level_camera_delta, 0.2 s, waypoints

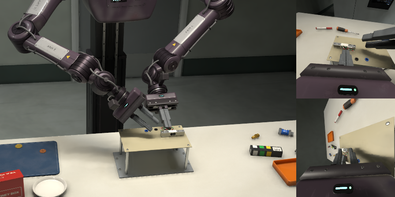R 65 857 1357, 80 57 -21, -60 78 -16, 22. L 119 891 1404, 25 44 -86, -96 0 -28, 0. Camera 1006, 3 49 87, 100 -6 0

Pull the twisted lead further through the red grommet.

R500500500 L500500500500500500499
